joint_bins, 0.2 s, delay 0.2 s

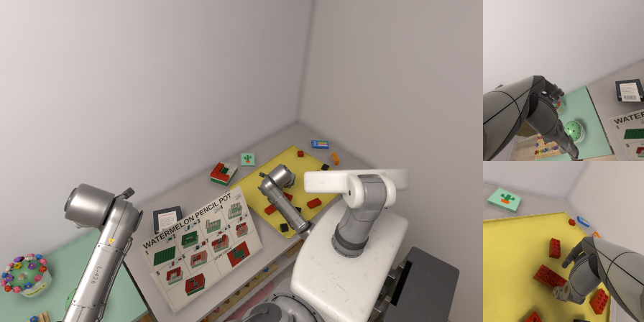R joints 6 4 6 117 -34 -109 61, 447 -439 854, 0 0 -100, 16 -99 0, 27, tips 14 21 134, 17 81 135, 6 47 80, -11 43 71. L joints 62 70 -29 124 71 -98 59, 606 297 1238, 0 0 -100, -100 0 0, 104, tips 9 10 133, 25 -112 135, 6 -113 135, -11 -113 131. Torso joints 762. Base. Camera 17 417 1913, 46 -57 -68, -79 -62 -1

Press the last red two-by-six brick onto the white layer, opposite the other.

125 127 128 123 128 135 132 67 128 128 128 128 128 128 128 128 128 128 128 128 128 128 128 128 128 128 128 255 128 128 128 128 128 128 128 128 128 128 128 128 128 128 128 128
